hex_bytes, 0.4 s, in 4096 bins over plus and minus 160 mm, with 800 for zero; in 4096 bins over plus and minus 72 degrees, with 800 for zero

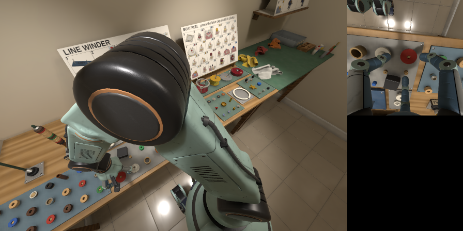R -254 615 120, 1 100 1, -99 1 -15, 71, tips 0 -44 146, 37 22 147, -37 22 147. Base. Camera 669, 0 80 60, 100 0 0

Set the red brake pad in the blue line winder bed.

82A8328D08008028097EB800800800800800800800800800800800800
